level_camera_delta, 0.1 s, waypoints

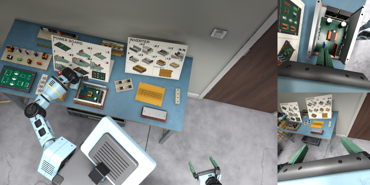R 420 1360 103, -19 57 80, 97 -1 23, 110. L -303 1657 634, 24 97 -4, -21 1 -98, 2. Base. Camera 1738, 6 94 34, 100 -6 0

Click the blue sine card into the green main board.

R500500500499500500500 L501504500500500500498 B500500500
